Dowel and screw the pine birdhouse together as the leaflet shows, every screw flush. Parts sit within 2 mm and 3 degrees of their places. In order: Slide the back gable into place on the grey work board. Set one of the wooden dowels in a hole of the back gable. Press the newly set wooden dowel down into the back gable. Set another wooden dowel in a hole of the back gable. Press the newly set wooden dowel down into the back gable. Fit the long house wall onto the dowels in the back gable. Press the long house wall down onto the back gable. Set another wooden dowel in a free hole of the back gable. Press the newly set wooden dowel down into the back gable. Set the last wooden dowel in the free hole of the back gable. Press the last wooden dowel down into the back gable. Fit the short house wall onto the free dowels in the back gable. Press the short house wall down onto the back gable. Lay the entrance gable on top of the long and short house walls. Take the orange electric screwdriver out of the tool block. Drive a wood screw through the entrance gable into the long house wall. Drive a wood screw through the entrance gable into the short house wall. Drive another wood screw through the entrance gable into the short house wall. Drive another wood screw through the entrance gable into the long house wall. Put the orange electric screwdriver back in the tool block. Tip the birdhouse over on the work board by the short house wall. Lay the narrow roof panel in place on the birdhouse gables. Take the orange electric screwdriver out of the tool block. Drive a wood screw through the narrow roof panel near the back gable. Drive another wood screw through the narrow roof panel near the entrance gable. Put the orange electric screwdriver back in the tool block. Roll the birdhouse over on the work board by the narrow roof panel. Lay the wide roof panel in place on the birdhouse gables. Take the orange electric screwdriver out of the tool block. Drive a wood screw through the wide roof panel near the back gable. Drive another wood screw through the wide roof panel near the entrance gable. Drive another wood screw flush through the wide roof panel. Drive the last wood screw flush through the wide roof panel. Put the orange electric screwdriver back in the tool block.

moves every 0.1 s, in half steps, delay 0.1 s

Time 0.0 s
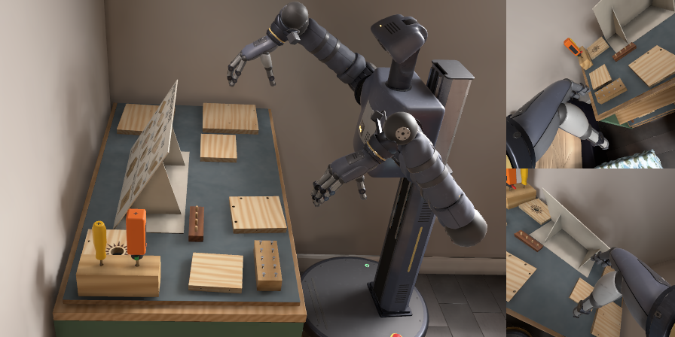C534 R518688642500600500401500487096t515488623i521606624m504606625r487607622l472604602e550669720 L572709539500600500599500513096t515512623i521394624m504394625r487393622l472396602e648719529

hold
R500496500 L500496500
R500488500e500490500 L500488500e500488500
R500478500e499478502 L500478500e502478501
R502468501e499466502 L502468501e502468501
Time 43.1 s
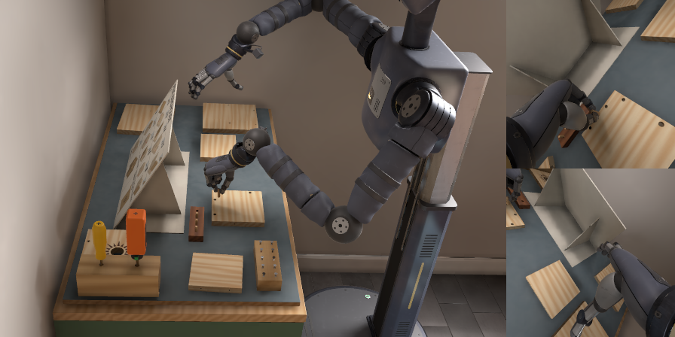C534 R492723687500600500413500450096t515463607i521629607m504630609r487630604l469625583e572657750 L500753600500600500594500466000t515462624i516445625m506455563r490457556l478458551e579733542

L576500555
L581500559e528520520
L576502555
L550516536
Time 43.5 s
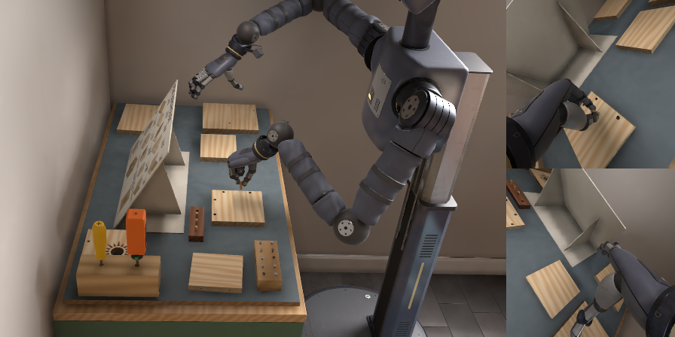C534 R492723687500600500413500450096t515463607i521629607m504630609r487630604l469625583e572656750 L517753612499600500594500466000t515462624i516445625m506455563r490457556l478458551e585737546

L523530516
L506524505
hold
L501502498
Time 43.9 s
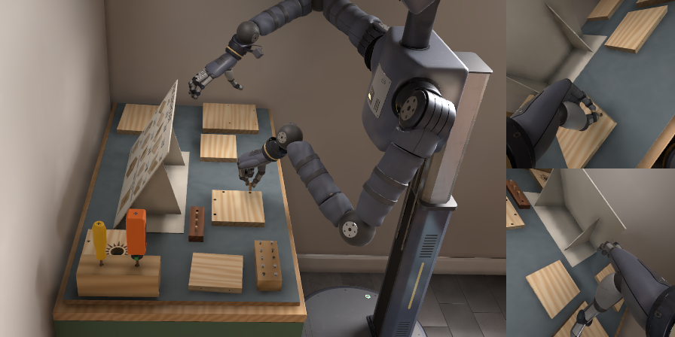C534 R492723687500600500413500450096t515463607i521629607m504630609r487630604l469625583e572656750 L522757616500600500594500466000t515462624i516445625m506455563r490457556l478458551e589740548

hold
hold
L500502500
L500506500
hold
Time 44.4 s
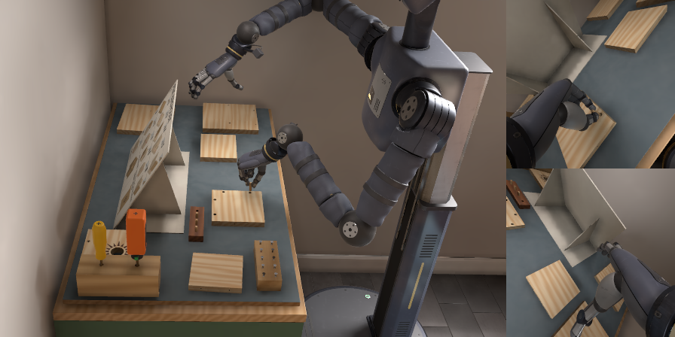C534 R492723687500600500413500450096t515463607i521629607m504630609r487630604l469625583e572656750 L522757616500600500594500466000t515462624i516445625m506455563r490457556l478458551e589740548

hold
hold
L501502498
L500506497
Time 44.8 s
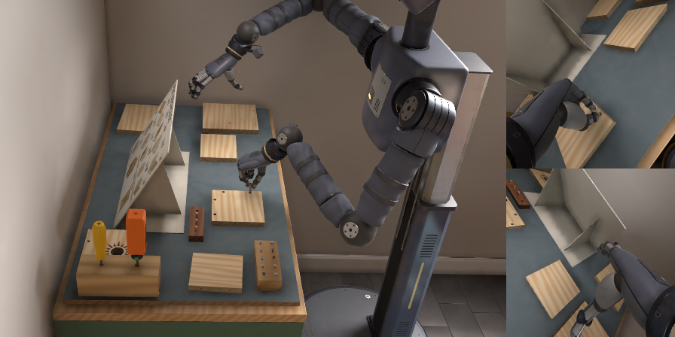C534 R492723687500600500413500450096t515463607i521629607m504630609r487630604l469625583e572656750 L522758616500600500594500466000t515462624i516445625m506455563r490457556l478458551e590740548

L498508499
L500506500
L502506501
L500506500
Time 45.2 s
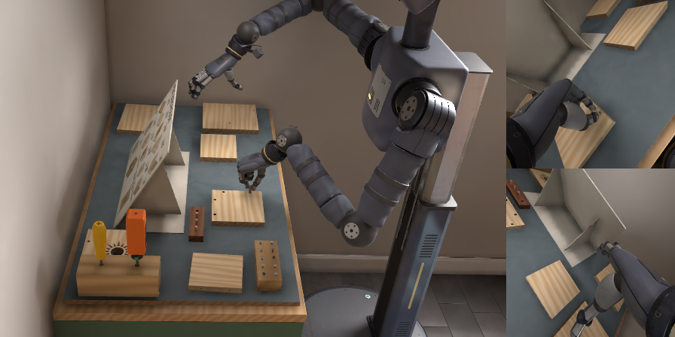C534 R492723687500600500413500450096t515463607i521629607m504630609r487630604l469625583e572656750 L522760616500600500594500466000t515462624i516445625m506455563r490457556l478458551e590740547

hold
L500504500
hold
hold
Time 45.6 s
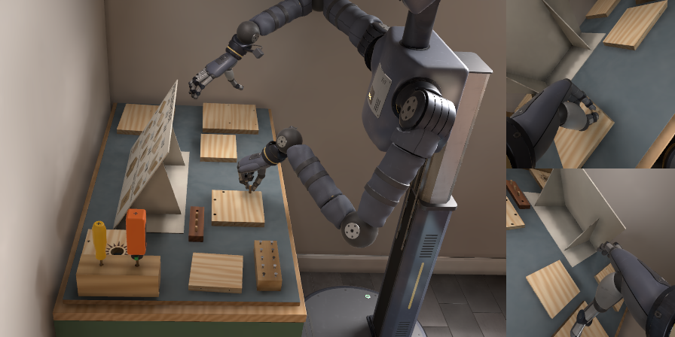C534 R492723687500600500413500450096t515463607i521629607m504630609r487630604l469625583e572656750 L522760616500600500594500466000t516463624i516445625m506455563r490457556l478458551e591740547

hold
Lt501493498i501506498
Lt500499500i500501500
Lt500501500i500499500
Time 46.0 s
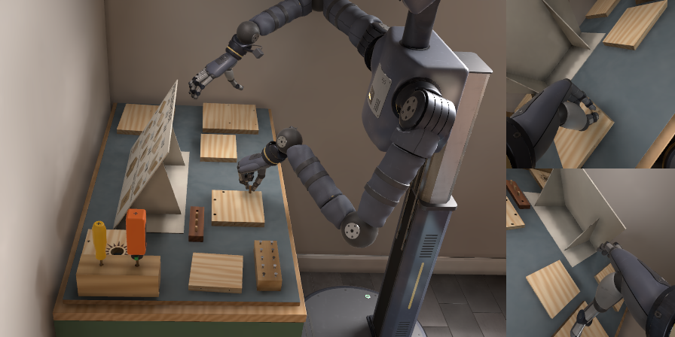C534 R492723687500600500413500450096t515463607i521629607m504630609r487630604l469625583e572656750 L522760616500600500594500466000t516463624i516445625m506455563r490457556l478458551e591740547

Lt500503500i500497500
Lt500503500i499496500
Lt500504500i499496500
Li499496500m500500502r500501502l500501501
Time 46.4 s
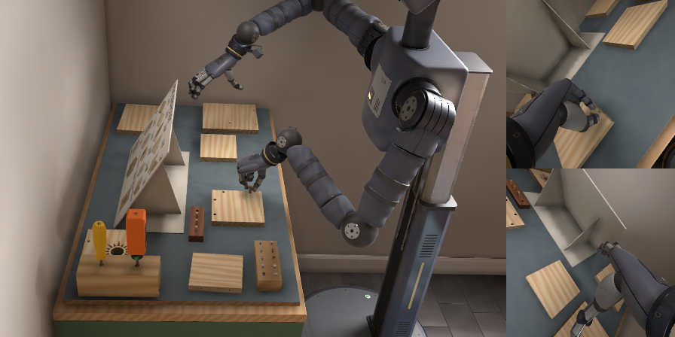C534 R492723687500600500413500450096t515463607i521629607m504630609r487630604l469625583e572656750 L522761616500600500594500466003t515467625i516441626m506455563r490457556l478458551e591740547

Lm500502504r500502504l501502503
Lm500503506r500503505l501502505
Lm500501506r500501506l500501503
Lr500501504
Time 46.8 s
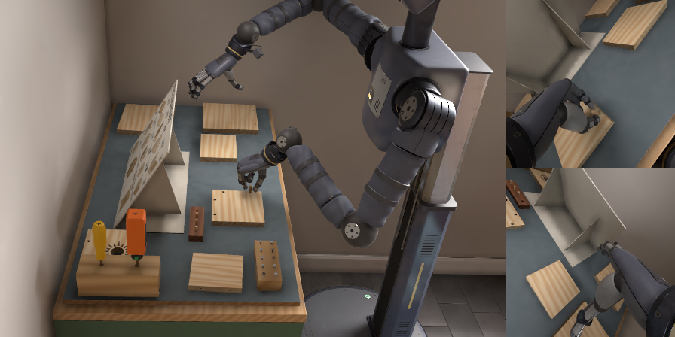C534 R492723687500600500413500450096t515463607i521629607m504630609r487630604l469625583e572656750 L522761616500600500594500466005t515468625i515438625m506458568r490459560l479460555e591740547

Lm500499504l500500502
Lm500499503r500500502
Lm500500502r500500502
Lm500500502r500500502l500500502
L501494498r500500502
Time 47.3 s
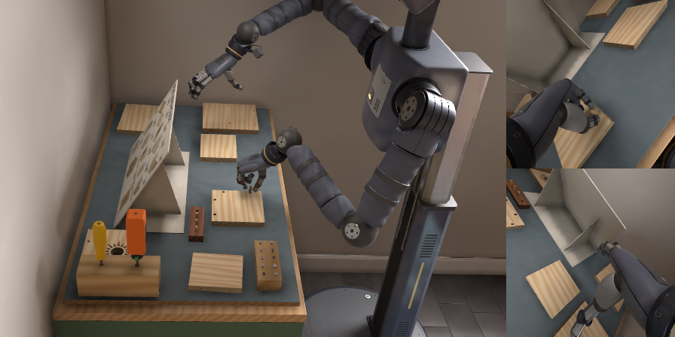C534 R492723687500600500413500450096t515463607i521629607m504630609r487630604l469625583e572656750 L522760616500600500594500466006t515469625i515438626m507456573r490460564l478461557e591740547

L501478498
L505470496l501500501
L519480494
L525492493500500500500l501500501
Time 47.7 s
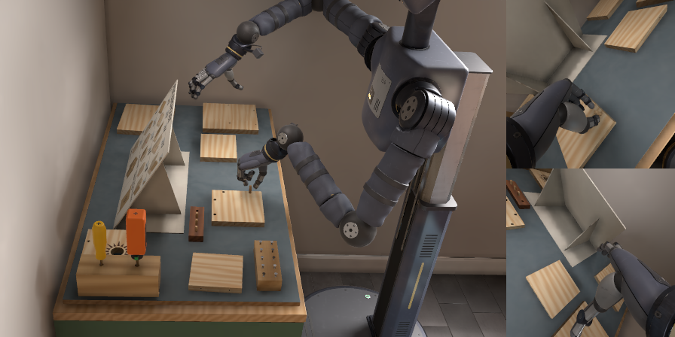C534 R492723687500600500413500450096t515463607i521629607m504630609r487630604l469625583e572656750 L522757616500600500594500466006t515469625i515438626m507457574r490460566l478461559e590740547

L515498496
hold
hold
hold
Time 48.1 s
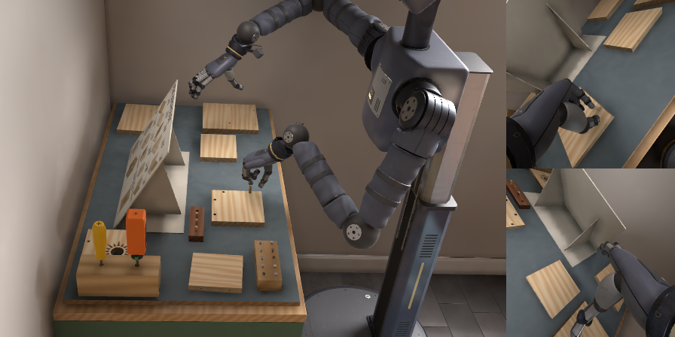C534 R493723687500600500413500450096t515463607i521629607m504630609r487630604l469625583e572656750 L526755615500600500594500466006t515469625i515438626m507457574r490460566l479461559e591740546

hold
L501504498
L502506497
L501510498
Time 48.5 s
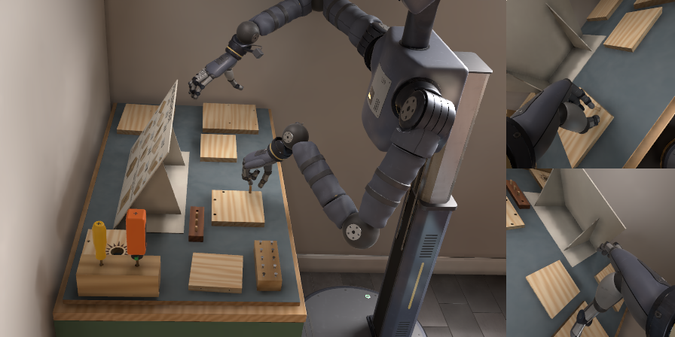C534 R492723687500600500413500450096t515463607i521629607m504630609r487630604l469625583e572656750 L526756615500600500594500466006t515469625i515438626m507457574r490460566l479461559e592740546

L500514500
L501518498
L501522498
L501524498i500498501
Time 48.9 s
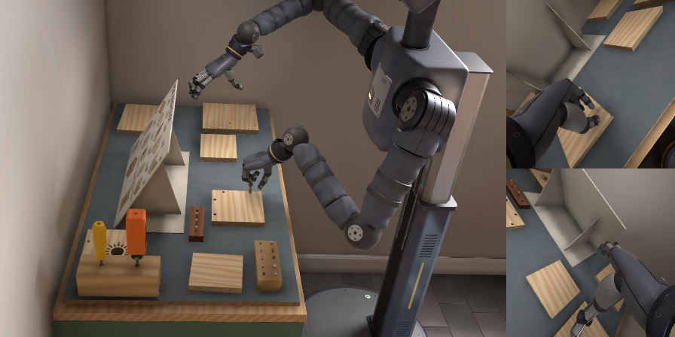C534 R493723687500600500413500450096t515463607i521629607m504630609r487630604l469625583e572656750 L525757615499600501594501466005t515469625i516439625m507457574r490460566l479461559e592741546

L504526498
L504530498
L504532498i499496501
Li499495501
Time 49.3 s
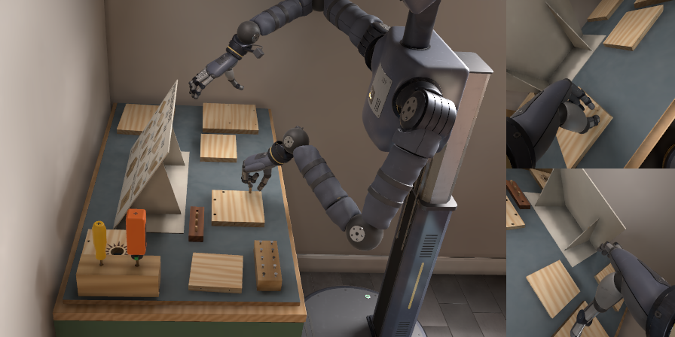C534 R493723687500600500413500450096t515463607i521629607m504630609r487630604l469625583e572656750 L525758615497600501594503466004t515469625i516441625m507457574r490460566l479461559e594741545

hold
L504530495i499494502
Li499494502
L505530494i499493502
L504532491i499493502
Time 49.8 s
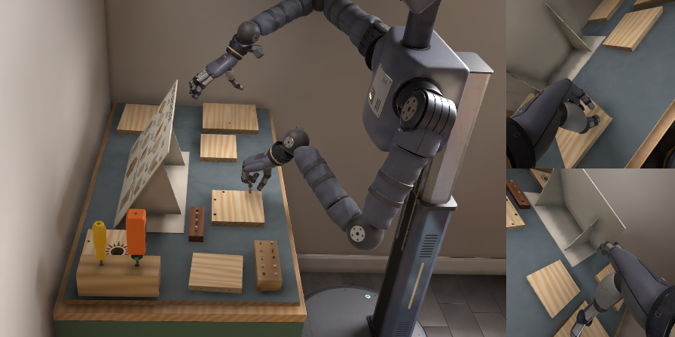C534 R493723687500600500413500450096t515463607i521629607m504630609r487630604l469625583e572656750 L525759615497600502594504466005t515469625i516440624m507457574r490460566l479461559e594741545

L501534491i499494502
L501536488i499493502
L502538487
hold
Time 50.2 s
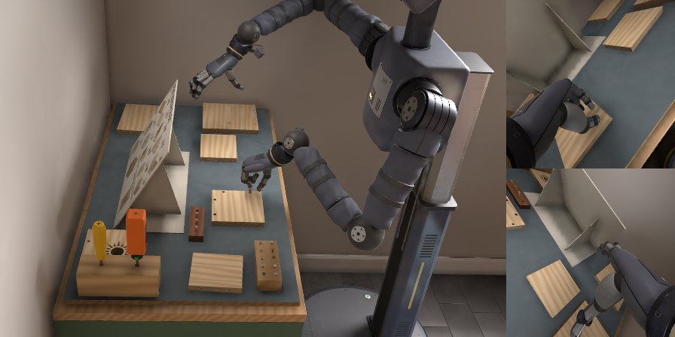C534 R493723687500600500413500450096t515463607i521629607m504630609r487630604l469625583e572656750 L525759615496600502594504465005t515469625i516440625m507457574r490460566l479461559e594741545

Li498492503
Li498491503
hold
L502536487t500502500i498488503
L501518486i497488502
L493498483t500501500i497488502
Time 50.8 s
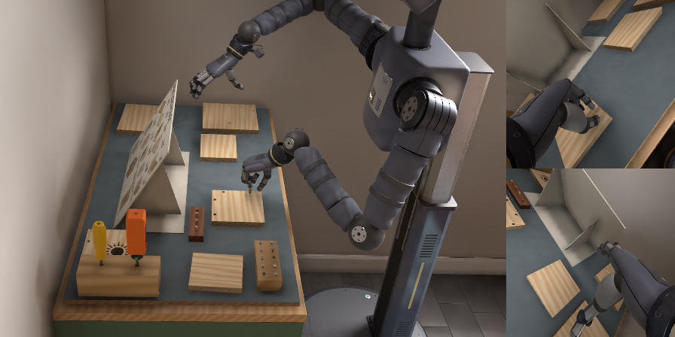C534 R493723687500600500413500450096t515463607i521629607m504630609r487630604l469625583e572656750 L525759615497600502594504465006t515469625i516438626m507457574r490460566l479461559e594741545

L464492464i497490501
L434486448i500500499
L422488437i501506499
L416490432i501507499
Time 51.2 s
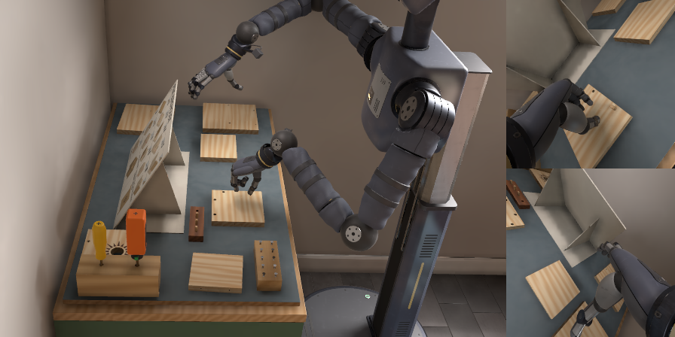C534 R492723686500600500414500450096t515463607i521629607m504630609r487630604l469625583e572657750 L515757606500600500594500466011t515470625i514430627m507457574r490460566l479461559e590739542

L414492431i501505499
L414492431e461466472
L416492435
L423494439
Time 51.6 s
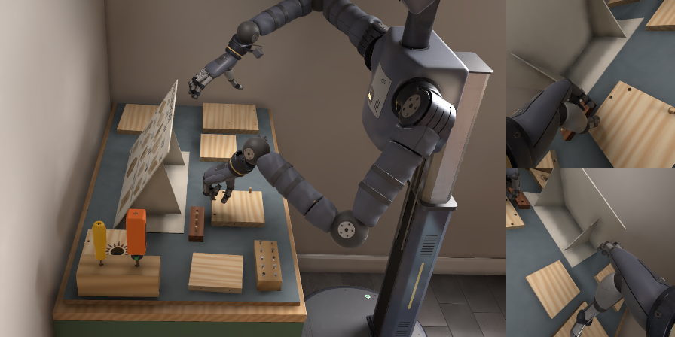C534 R492723687500600500413500450096t515463607i521629607m504630609r487630604l469625583e572656750 L496755591500600500594500466008t515470625i515436626m507457574r490460566l479461559e581732536

L442496453
L460496466
L478498482
hold
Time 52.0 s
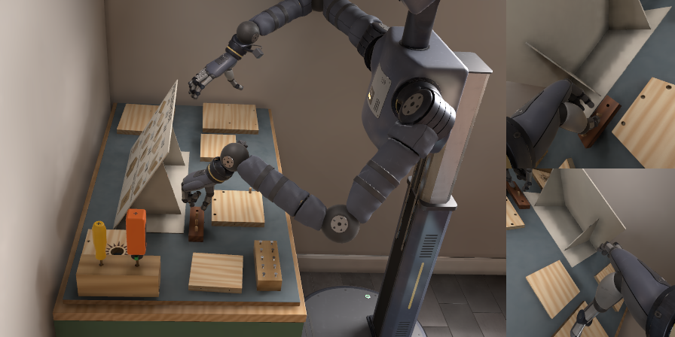C534 R492723687500600500413500450096t515463607i521629607m504630609r487630604l469625583e572656750 L485754581500600500594500466008t515470625i515436626m507457574r490460566l479461559e575726534

hold
hold
hold
L503516500
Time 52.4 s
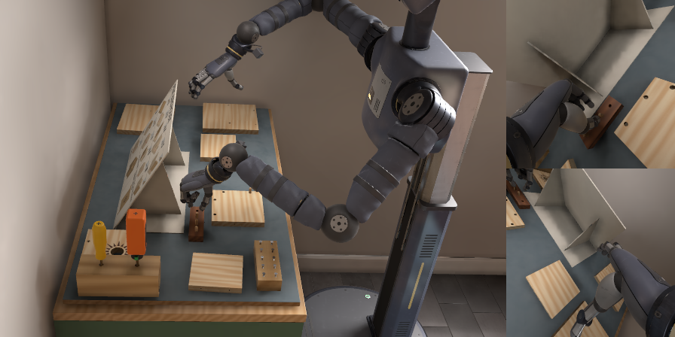C534 R492723687500600500413500450096t515463607i521629607m504630609r487630604l469625583e572656750 L484754581500600500594500466008t515470625i515436626m507457574r490460566l479461559e574726534

L503530500
L501534498
L500530500
L500520500
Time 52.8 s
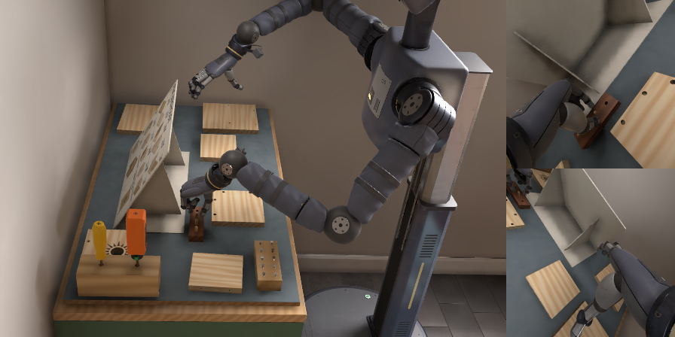C534 R492723687500600500413500450096t515463607i521629607m504630609r487630604l469625583e572656750 L485760581500600500594500466008t515470625i515436626m507457574r490460566l479461559e576727534

hold
hold
Lt500496500i500503500
Lt499495500i500505500
Lt500494500
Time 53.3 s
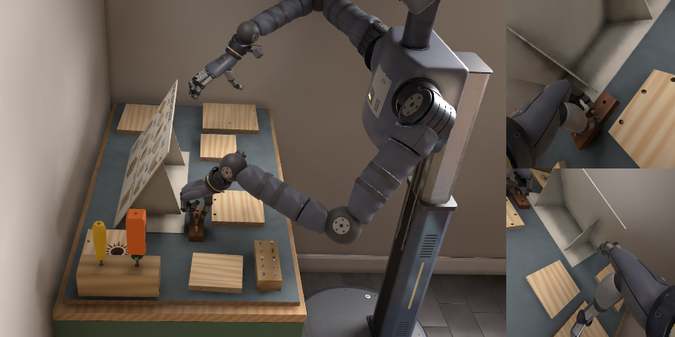C534 R492723687500600500413500450096t515463607i521629607m504630609r487630604l469625583e572656750 L484762581500600500594500466008t515470625i515436626m507457574r490460566l479461559e576728535

Lt500494500i501506500
Lt500494500i501505500
Lt500494499i501505500
Lt500493499i501506500
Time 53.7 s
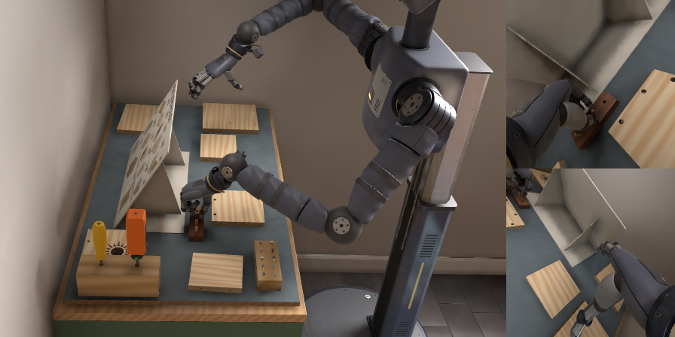C534 R493723687500600500413500450096t515463607i521629607m504630609r487630604l469625583e572656750 L485761581500600500594500466000t515464625i516443626m507457574r490460566l479461559e576728535

Lt500494498i500504498
Lt501491497i501508497m500500498r500500498l500500498
Lt502486495i502512494m500500497r500500497
Lt502487495i502512495m500500497l501500497
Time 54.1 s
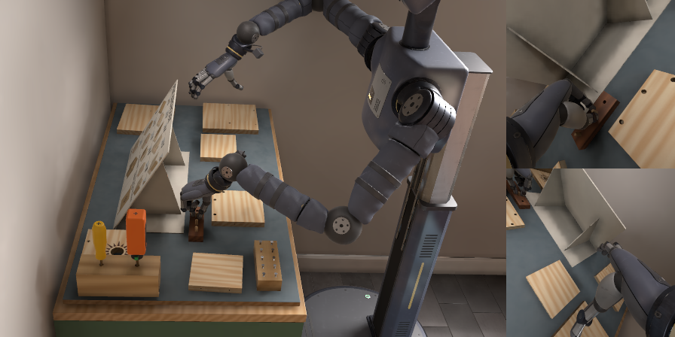C534 R492723687500600500413500450096t515463607i521629607m504630609r487630604l469625583e572656750 L485761581500600500594500466000t515463625i516444626m507457574r490460566l479461559e576728535

Li502513496m500500497r500500497
Li502512496m500500497r500500497l501500498
hold
Lt502487496m500500497r500500497l500500498
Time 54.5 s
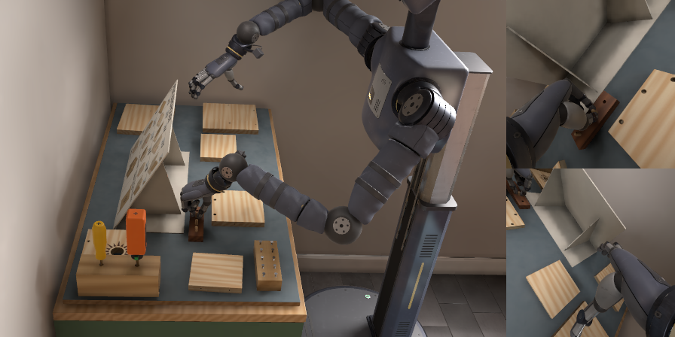C534 R492723687500600500413500450096t515463607i521629607m504630609r487630604l469625583e572656750 L485762581500600500594500466000t515462624i516445626m507456569r490460562l479461556e576728535

L500500500
L500486500m500500497r500500497l500500498
L500472503
L504464508m500500497r500499498l500499498
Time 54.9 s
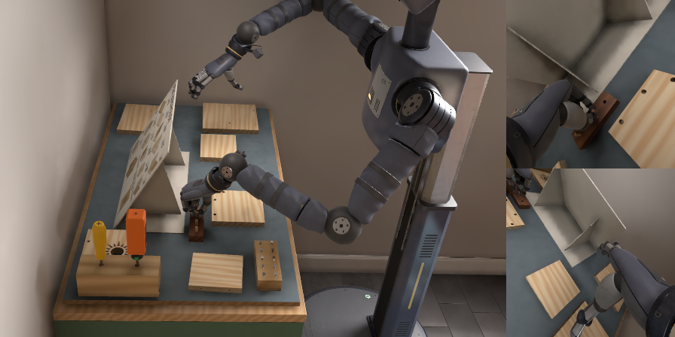C534 R492723687500600500413500450096t515463607i521629607m504630609r487630604l469625583e572656750 L485761581500600500594500466000t515462625i516445626m507456567r490460559l479460554e576728535

L508466516
L517476532
L525488548m500499498r499499499l500499499
L523494546
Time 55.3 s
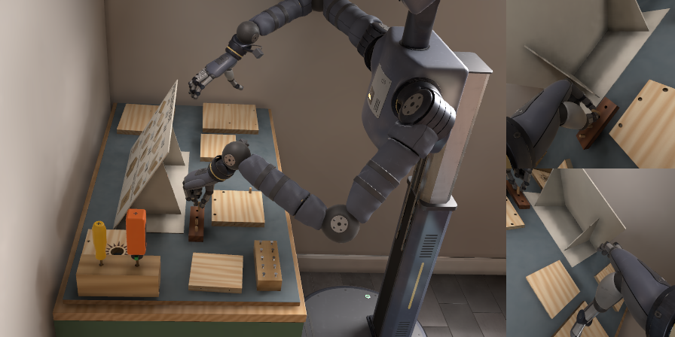C534 R492723687500600500413500450096t515463607i521629607m504630609r487630604l469625583e572656750 L487754585500600500594500466000t515462625i516445626m507456564r491459558l479460552e575727535

L517496537
L510498520r500499499l500499499
hold
hold
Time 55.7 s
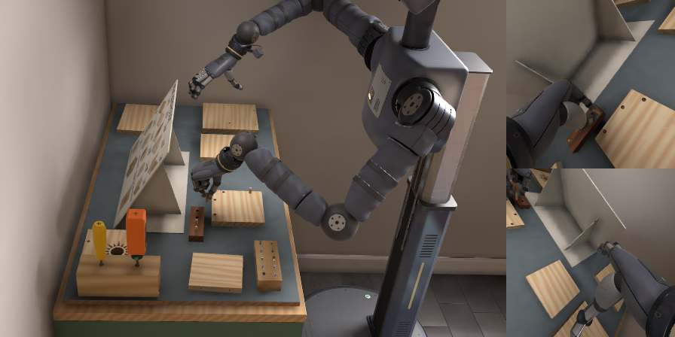C534 R492723687500600500413500450096t515463607i521629607m504630609r487630604l469625583e572656750 L491753593500600500594500466000t515462625i516445626m507455563r490458557l478459551e575729539

L510500517
L519500538503500500500
L529500558
L536500570503500500500
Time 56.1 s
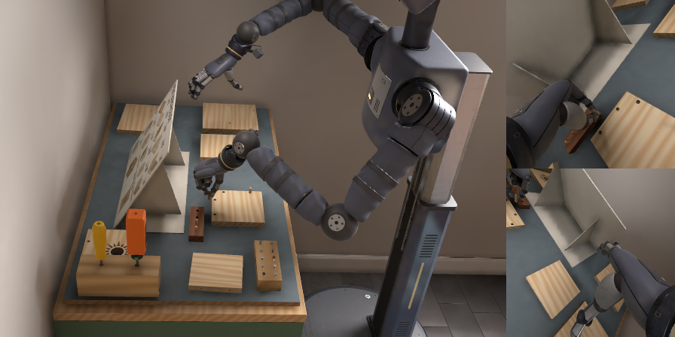C534 R492723686500600500413500450096t515463607i521629607m504630609r487630604l469625583e572656750 L493753598500600501594500466000t515462625i516445626m507455563r490458556l478458551e576731542

L538500574504500501500
L534504566e501506523
L524516542502500501500e496496499
L510526517e501500491
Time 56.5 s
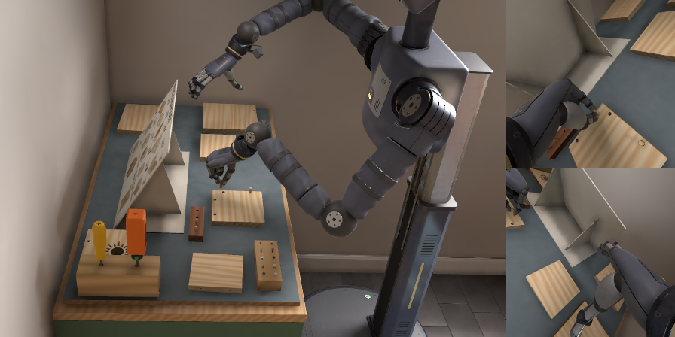C534 R492723687500600500413500450096t515463607i521629607m504630609r487630604l469625583e572656750 L501753612500600503594501466000t515462625i516445626m507455563r490458556l478458551e576733548

L503522502
L500508500
hold
L500500500
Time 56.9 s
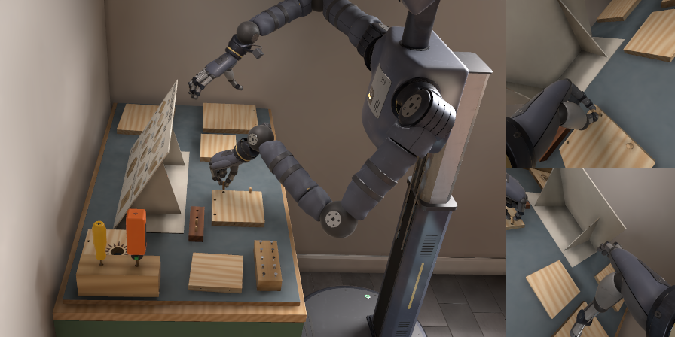C534 R492723686500600500413500450096t515463607i521629607m504630609r487630604l469625583e572657750 L502757615499600504594502466000t515462625i516445626m507455563r490458556l478458551e576733547

hold
L500504497
L501506496
L501504498
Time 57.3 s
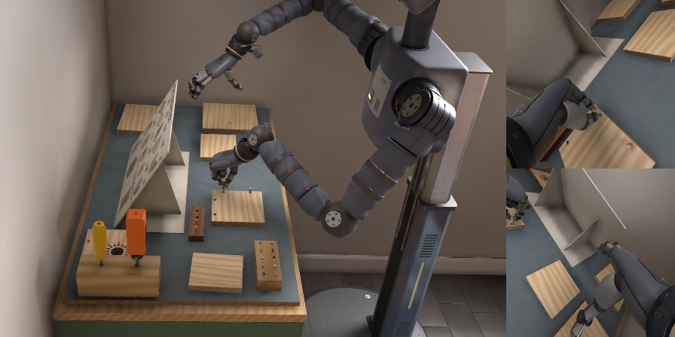C534 R492723687500600500413500450096t515463607i521629607m504630609r487630604l469625583e572657750 L502758615499600504594502466000t515462625i516445626m507455563r490458556l478458551e576733547

hold
hold
hold
L500502500
L501506498
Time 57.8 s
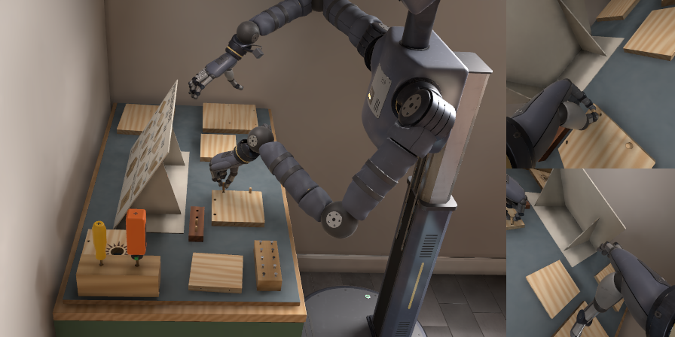C534 R492723687500600500413500450096t515463607i521629607m504630609r487630604l469625583e572657750 L502758614499600504594502466000t515462625i516445626m507455563r490458556l478458551e577733546

L501508498
L500506500
L500506500
L500506500
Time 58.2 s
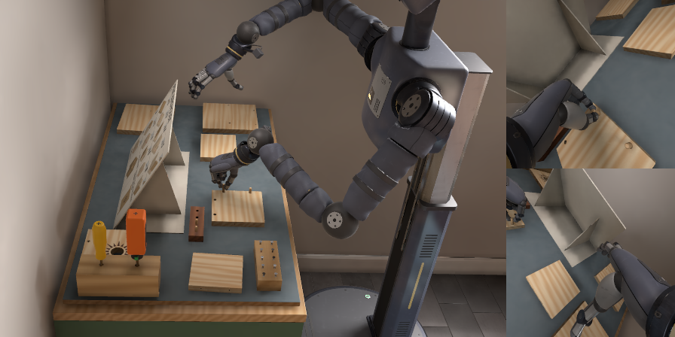C534 R492723687500600500413500450096t515463607i521629607m504630609r487630604l469625583e572657750 L502760614499600504594502466000t515462625i516445626m507455563r490458556l478458551e577733546

L500504500
L500504500
hold
L500504500
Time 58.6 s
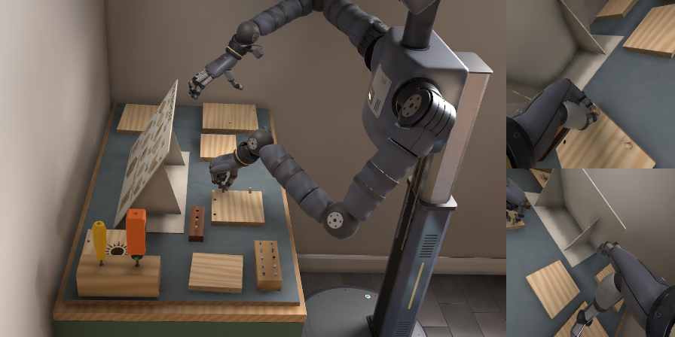C534 R492723687500600500413500450096t515463607i521629607m504630609r487630604l469625583e572656750 L502760614499600504594502466000t515462625i516445626m507455563r490458556l478458551e578733546

hold
hold
Lt502490497i501510496r500499500
Lt501496499i501504499
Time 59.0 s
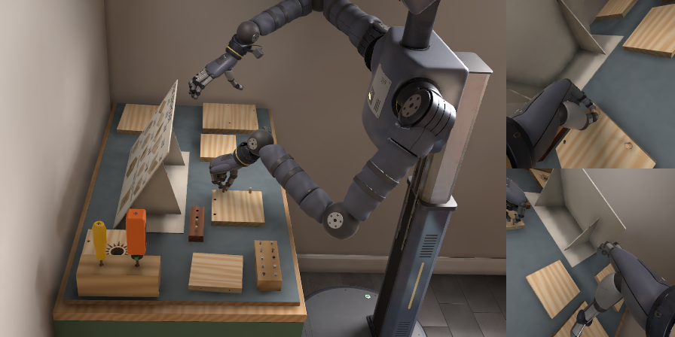C534 R492723687500600500413500450096t515463607i521629607m504630609r487630604l469625583e572657750 L502760614499600504594502466000t515462625i516445625m507455563r490457556l478458551e578733546

Lt500501500i500499500r500501500
Lt500502500i500498500r500501500
Lt500503500i499497500
Lt500504500i499496500
Lt500505500i499494500m500500502r500502502l500501501
Lt501503500i500496500m500501507r500501506l501502505
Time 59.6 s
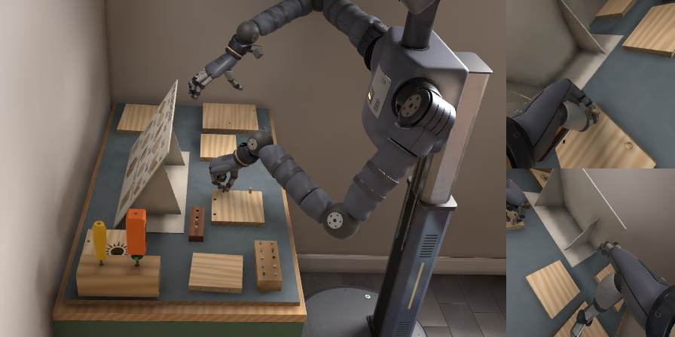C534 R492723687500600500413500450096t515463607i521629607m504630609r487630604l469625583e572657750 L502761614499600504594502466002t514466625i516442626m507455563r490458556l478458551e578733546

Lm500501505r500501505l500502504
Li500499500m500503506r500500504l501502506
Lm500502504r500500502
Lr500500502l501501504
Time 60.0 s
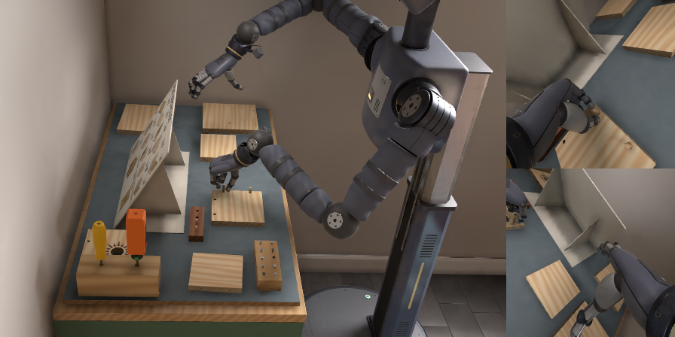C534 R492723687500600500413500450096t515463607i521629607m504630609r487630604l469625583e572657750 L502761614499600504594502466006t515468625i516438626m507457569r490460561l478460555e578733546

Lr500500502l500500502
Lm499499502r500500502
Lr500500502l500500501
L500498500r500500502
L500484500m500499501
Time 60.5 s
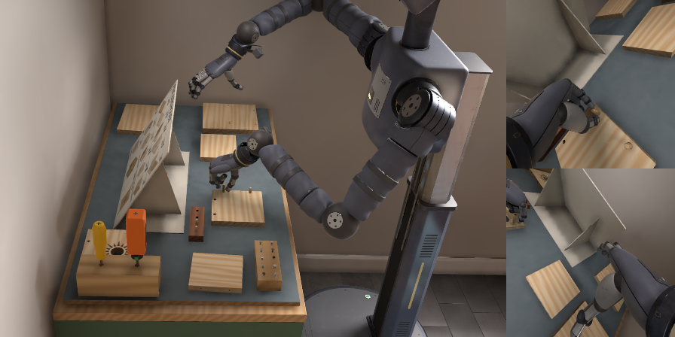C534 R492723687500600500413500450096t515463607i521629607m504630609r487630604l469625583e572657750 L502761614499600504594502466006t515469625i516437626m506458573r490460565l479461559e578733546

L503468500m500499501
L514472495496500499500m500499501
L523486492491500499500
L519496494494500498500
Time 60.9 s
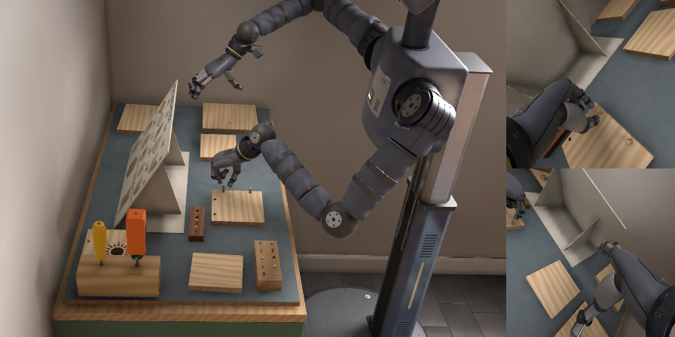C534 R492723687500600500413500450096t515463607i521629607m504630609r487630604l469625583e572657750 L504756614499600501594501466006t515469625i516437626m506457574r490460566l479461560e576733546

L508500499
hold
hold
L502504501
L502506501
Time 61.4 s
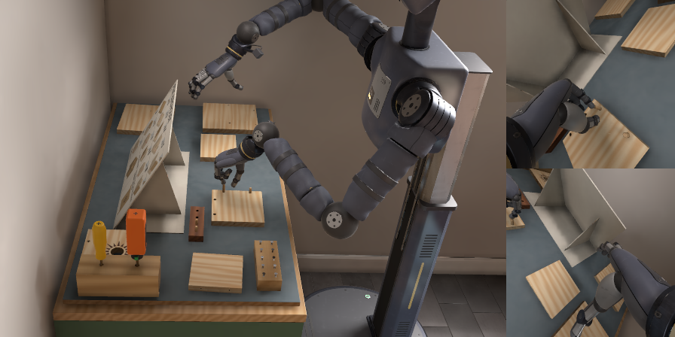C534 R492723687500600500413500450096t515463607i521629607m504630609r487630604l469625583e572657750 L505756613500600500594500466006t515469625i516437626m506457574r490460566l479461560e577733546

L502510501
L502514501
L503518500
L503520500
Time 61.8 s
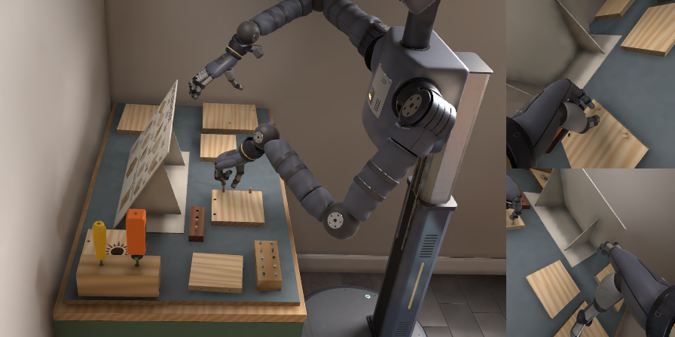C534 R493723687500600500413500450096t515463607i521629607m504630609r487630604l469625583e572656750 L505757613499600500594501466006t515469625i515438625m506457574r490460566l479461560e577733546

L503524500
L503528500
L503530500
L504532498
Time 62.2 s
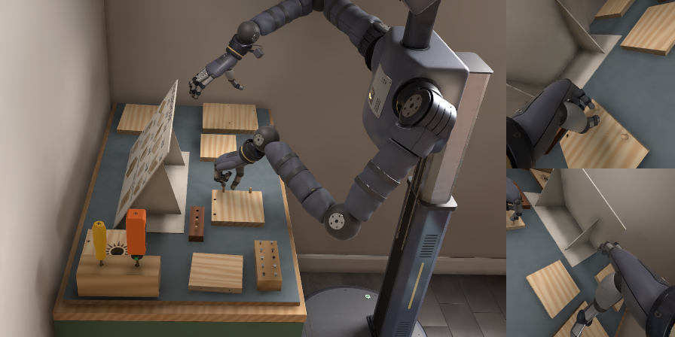C534 R493723687500600500413500450096t515463607i521629607m504630609r487630604l469625583e572656750 L505758614498600501594502466005t515469625i516440625m506457574r490460566l479461560e578734546

Li499497501
hold
Li499496502
Li499495502
